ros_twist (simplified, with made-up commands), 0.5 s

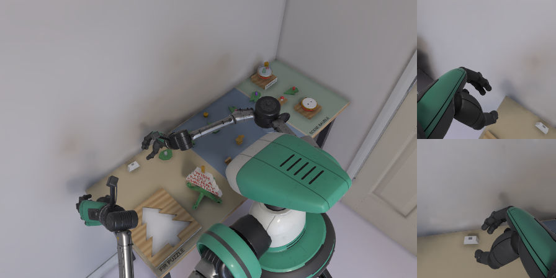R 630 94 135, 24 56 -79, 92 -40 0, 40, tips 15 19 124, 24 74 126, 7 74 125, -10 40 66, -22 39 59. L 481 369 283, 58 -41 -70, -58 -81 0, 40, tips 15 -19 124, 24 -74 125, 7 -74 125, -10 -40 66, -21 -39 60. Base. Camera -139 472 1235, 46 -43 -78, -68 -73 0

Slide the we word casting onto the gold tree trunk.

right_twist: {linear: {x: 0.097, y: 0.024, z: -0.132}, angular: {x: 0.01, y: -0.01, z: 0.00}}
right_gripper: {position: 0.040}
right_thumb: {thumb_x: 0.000, thumb_y: 0.000, thumb_z: 0.000}
right_index: {index_x: 0.000, index_y: 0.000, index_z: 0.000}
right_middle: {middle_x: 0.000, middle_y: 0.000, middle_z: 0.000}
right_ring: {ring_x: 0.000, ring_y: 0.000, ring_z: 0.000}
right_little: {little_x: 0.000, little_y: 0.000, little_z: 0.000}
left_twist: {linear: {x: 0.000, y: 0.000, z: 0.000}, angular: {x: 0.00, y: 0.00, z: 0.00}}
left_gripper: {position: 0.040}
left_thumb: {thumb_x: 0.000, thumb_y: 0.000, thumb_z: 0.000}
left_index: {index_x: 0.000, index_y: 0.000, index_z: 0.000}
left_middle: {middle_x: 0.000, middle_y: 0.000, middle_z: 0.000}
left_ring: {ring_x: 0.000, ring_y: 0.000, ring_z: 0.000}
left_little: {little_x: 0.000, little_y: 0.000, little_z: 0.000}
cmd_vel: {linear: {x: 0.000, y: 0.000}, angular: {z: 0.000}}
